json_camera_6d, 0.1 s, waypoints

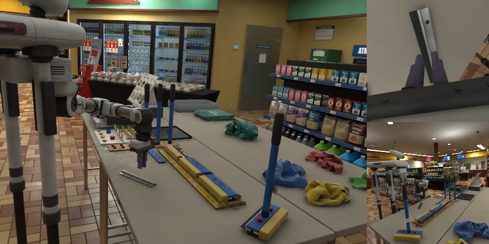R -183 191 1295, -7 97 24, -59 15 -80, 14. Base. Camera 583, 6 -97 -24
{"arm": {"position": [-0.183, 0.191, 1.295], "rotation": [0.807, 0.195, -0.558, -0.587, 0.150, -0.796], "gripper": 0.014}, "base": [0.000, 0.000, 0.000]}

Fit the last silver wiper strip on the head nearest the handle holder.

{"arm": {"position": [-0.185, 0.220, 1.302], "rotation": [0.806, 0.195, -0.558, -0.587, 0.149, -0.796], "gripper": 0.014}, "base": [0.000, 0.001, 0.001]}
